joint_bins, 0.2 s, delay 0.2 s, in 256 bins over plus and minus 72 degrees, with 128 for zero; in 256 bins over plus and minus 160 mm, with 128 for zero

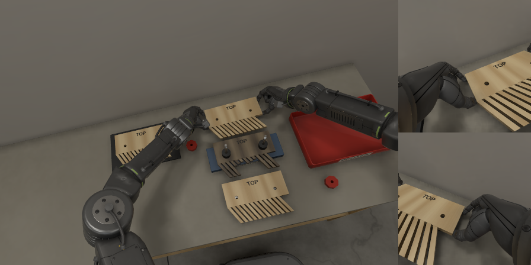R joints 87 27 -112 62 99 -23 41, 692 -103 28, -2 46 -89, 100 4 -1, 27, tips 14 12 104, 14 67 106, 5 36 62, -8 34 55, -18 33 50. L joints 91 28 -120 70 77 -20 72, 681 104 27, 3 -46 -89, -100 -7 0, 28, tips 14 -11 105, 14 -67 106, 5 -37 62, -8 -34 56, -18 -33 50. Torso joints 675. Base. Camera 253 107 814, 44 3 -90, -17 -98 -11

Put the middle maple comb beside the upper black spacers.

127 129 129 128 129 127 126 86 127 128 128 126 128 128 128 128 128 128 128 128 128 128 128 128 129 128 128 129 128 126 35 123 117 126 129 139 126 128 128 126 128 128 126 129 128 126 128 128 128 128
